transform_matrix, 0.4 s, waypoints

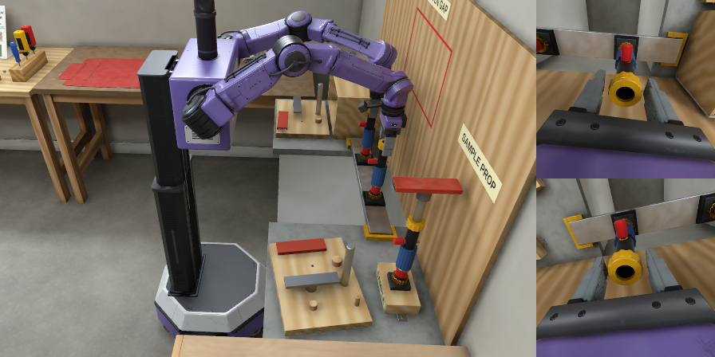R 620 -121 1045, 1 0 -100, 0 100 0, 57. L 616 119 1047, 0 0 -100, 12 99 0, 57. Base. Camera 283 -1321 1808, -2 80 -60, 100 4 1
right matrix: -1.000 0.003 0.011 0.620 0.003 1.000 -0.002 -0.121 -0.011 -0.002 -1.000 1.045; gripper: 0.057
left matrix: -0.993 0.116 0.001 0.616 0.116 0.993 -0.005 0.119 -0.001 -0.004 -1.000 1.047; gripper: 0.057
base: 0.000 0.000 0.000

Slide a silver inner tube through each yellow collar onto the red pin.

right matrix: -1.000 0.005 0.001 0.621 0.005 1.000 -0.003 -0.121 -0.001 -0.003 -1.000 1.049
left matrix: -0.993 0.116 0.002 0.618 0.116 0.993 -0.005 0.119 -0.002 -0.005 -1.000 1.051
